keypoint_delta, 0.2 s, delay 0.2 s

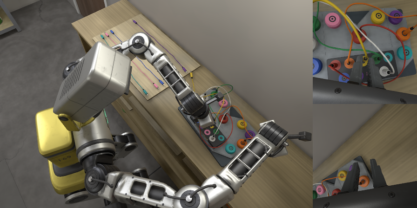R 407 760 297, 45 86 25, 20 17 -97, 23. L 221 840 420, 51 85 10, 19 0 -98, 11. Base. Camera 928, -1 86 51, 100 1 0

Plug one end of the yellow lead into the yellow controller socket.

R500500500 L499498499497500511502500490 B500500500
